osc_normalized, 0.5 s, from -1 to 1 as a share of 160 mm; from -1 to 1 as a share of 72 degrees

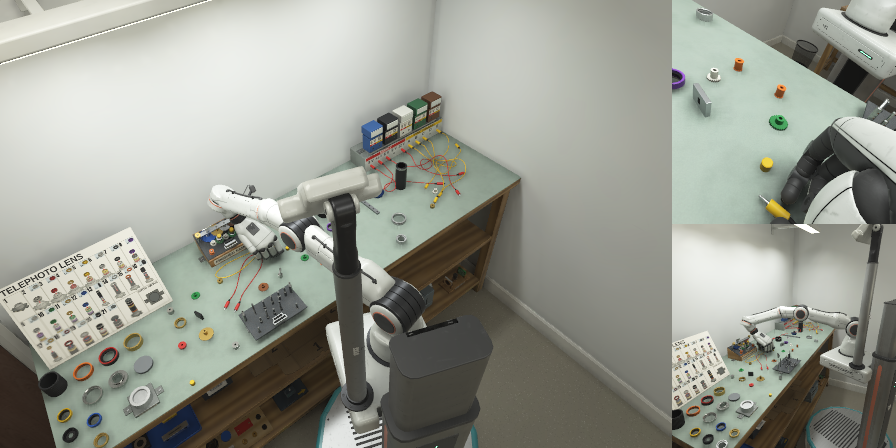R 627 291 821, 17 -15 -97, -85 -52 -7, 6, tips 25 47 155, 25 86 156, 9 61 106, -14 57 94, -30 56 85. Base. Camera -545 270 2110, 68 -14 -72, -27 -96 -7

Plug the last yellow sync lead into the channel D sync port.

[0.002, -0.002, -0.022, -0.003, -0.001, 0.001, 0.92, 0.000, 0.000, 0.000, 0.000, 0.000, 0.000, 0.000, 0.000, 0.000, 0.000, 0.000, 0.000, 0.000, 0.000, 0.000, 0.000, 0.000, 0.000]
